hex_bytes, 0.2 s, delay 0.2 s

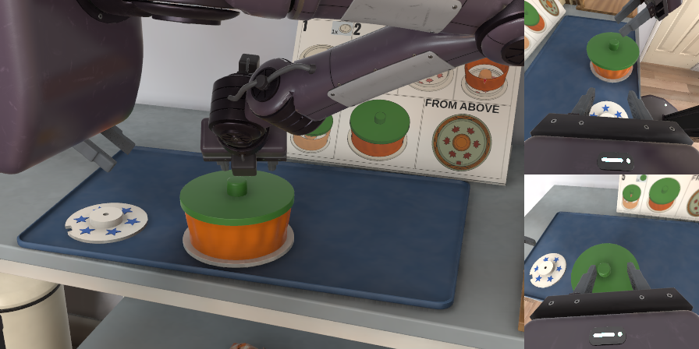R -26 454 1046, 3 66 75, 100 0 -3, 56. L -229 467 1116, 76 62 -20, -26 0 -97, 60. Base. Camera 599, -1 41 91, 100 2 0

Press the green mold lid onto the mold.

7C39D76FA8008008007D4804803803800800800736800800800
